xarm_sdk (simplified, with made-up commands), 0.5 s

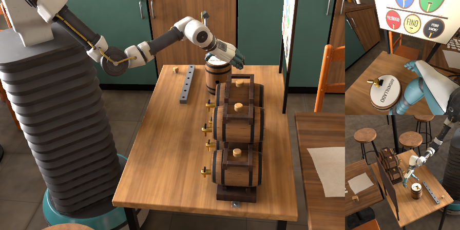R 604 -346 169, 21 44 -87, 81 -58 -10, 96, tips 15 -22 118, 21 115 119, 4 116 120, -13 117 116, -28 112 97. Base. Camera -124 -1453 918, 31 73 -60, 88 -46 -10
arm.set_servo_cartesian([604.1, -345.7, 168.7, -173.4, -28.7, 51.4])
arm.set_gripper_position(850)
arm.move_thumb(14.9, -21.6, 117.8)
arm.move_index(20.8, 115.4, 118.7)
arm.move_middle(3.7, 115.5, 119.5)
arm.move_ring(-12.6, 116.7, 116.1)
arm.move_little(-27.6, 111.7, 97.0)
base.move(0.0, 0.0, 0.0)

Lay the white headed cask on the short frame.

arm.set_servo_cartesian([585.1, -371.2, 140.4, -174.6, -52.1, 56.3])
arm.move_thumb(15.2, -22.6, 117.6)
arm.move_index(21.3, 114.7, 118.8)
arm.move_middle(4.5, 115.3, 119.4)
arm.move_little(-27.9, 113.1, 95.7)
base.move(0.1, 0.2, 0.0)
